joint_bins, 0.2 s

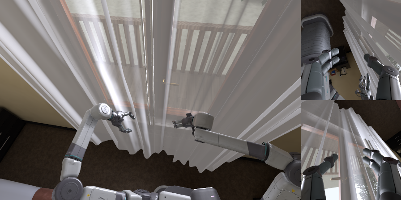R joints 144 18 -107 108 118 -53 -37, 491 106 1312, 35 39 -85, -57 81 13, 61, tips 0 -41 146, 12 37 147, -12 37 147. L joints 17 125 -19 99 -22 76 -26, 434 410 1286, 16 -54 -82, 93 -19 31, 61, tips 0 41 146, 12 -37 147, -12 -37 147. Torso joints 319. Camera 37 187 2210, 54 12 -83, 18 -98 -3

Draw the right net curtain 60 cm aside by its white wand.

125 125 114 145 91 169 139 111 128 134 128 128 128 128 128 128 128 146 126 101 147 138 96 161 111 128 122 128 128 128 128 128 128 128 128
